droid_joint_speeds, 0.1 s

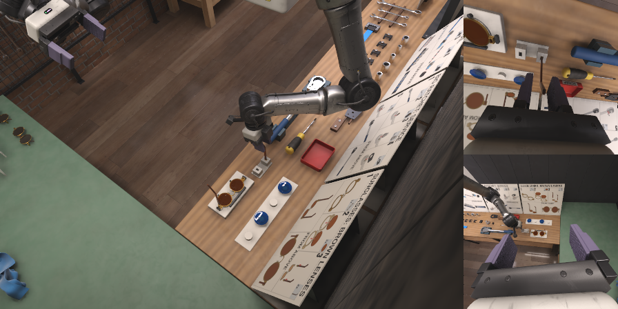R joints 70 22 -38 84 107 -87 134, 568 -49 630, -14 85 -51, 98 21 7, 94. L joints 0 30 -41 116 15 -104 -43, 292 204 125, -1 20 -98, -100 -2 1, 28. Torso joints 630. Camera 804 602 1070, -37 -41 -84, -61 78 -11

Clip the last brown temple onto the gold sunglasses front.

[0.00, 0.00, 0.00, 0.00, 0.00, 0.00, 0.00, 0.00, 0.01, -0.02, -0.02, -0.09, -0.01, 0.07, -0.01, 0.70, 0.000]
